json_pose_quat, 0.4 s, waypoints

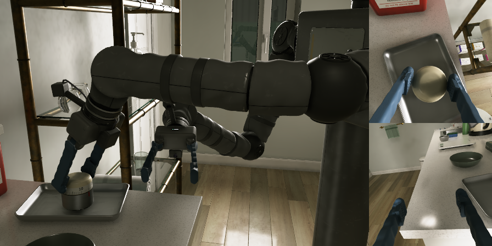R 560 52 52, 41 87 -26, 90 -43 0, 88. L 751 22 66, 32 -39 -86, -78 -63 0, 60. Camera 776 711 360, -34 -90 -27, -93 36 0
{"right": {"position": [0.560, 0.052, 0.052], "rotation": [0.326, -0.670, -0.425, -0.514], "gripper": 0.088}, "left": {"position": [0.751, 0.022, 0.066], "rotation": [0.113, 0.871, -0.416, 0.235], "gripper": 0.060}}

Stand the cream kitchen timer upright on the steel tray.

{"right": {"position": [0.560, 0.053, 0.052], "rotation": [0.327, -0.669, -0.427, -0.514]}, "left": {"position": [0.751, 0.022, 0.065], "gripper": 0.088}}
